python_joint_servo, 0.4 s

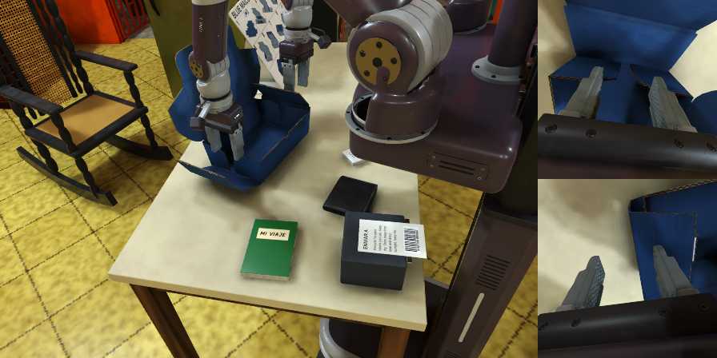R joints 0 51 -4 121 39 15 -36, 414 -153 121, 1 16 -99, 3 99 16, 61. L joints -9 45 23 93 1 17 -83, 452 128 87, 2 -1 -100, 100 -3 2, 58. Torso joints 775. Base. Camera -72 679 634, 45 -60 -66, -85 -52 -11
right.servo_j([-0.003, 0.895, -0.067, 2.107, 0.676, 0.254, -0.624])
right.gripper.move(0.061)
left.servo_j([-0.150, 0.789, 0.407, 1.621, 0.009, 0.305, -1.456])
left.gripper.move(0.058)
torso.move(0.775)
base.move(0.000, 0.000, 0.000)

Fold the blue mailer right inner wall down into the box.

right.servo_j([-0.047, 0.952, 0.027, 2.005, 1.018, 0.280, -0.923])
right.gripper.move(0.065)
left.servo_j([-0.151, 0.818, 0.410, 1.603, 0.006, 0.301, -1.454])
left.gripper.move(0.059)
torso.move(0.774)
